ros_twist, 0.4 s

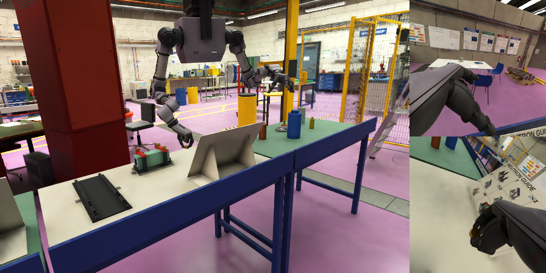R 276 -227 133, 0 0 -100, 46 89 0, 16, tips 14 32 124, 22 65 125, 5 61 125, -12 43 56, -28 40 50. L 459 262 427, 40 -63 -66, -92 -32 -24, 96, tips 15 12 123, 26 -105 124, 5 -106 125, -16 -106 122, -40 -102 103. Base. Camera 1545 -611 569, -89 35 -28, 38 92 -4

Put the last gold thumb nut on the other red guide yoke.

right_twist: {linear: {x: 0.000, y: 0.000, z: 0.000}, angular: {x: 0.00, y: 0.00, z: 0.00}}
right_gripper: {position: 0.001}
right_thumb: {thumb_x: 0.000, thumb_y: 0.000, thumb_z: 0.000}
right_index: {index_x: 0.000, index_y: 0.000, index_z: 0.000}
right_middle: {middle_x: 0.000, middle_y: 0.000, middle_z: 0.000}
right_ring: {ring_x: 0.000, ring_y: 0.000, ring_z: 0.000}
right_little: {little_x: 0.000, little_y: 0.000, little_z: 0.000}
left_twist: {linear: {x: 0.000, y: 0.000, z: 0.000}, angular: {x: 0.00, y: 0.00, z: 0.00}}
left_gripper: {position: 0.096}
left_thumb: {thumb_x: 0.000, thumb_y: 0.000, thumb_z: 0.000}
left_index: {index_x: 0.000, index_y: 0.000, index_z: 0.000}
left_middle: {middle_x: 0.000, middle_y: 0.000, middle_z: 0.000}
left_ring: {ring_x: 0.000, ring_y: 0.000, ring_z: 0.000}
left_little: {little_x: 0.000, little_y: 0.000, little_z: 0.000}
cmd_vel: {linear: {x: 0.002, y: -0.117}, angular: {z: 0.002}}
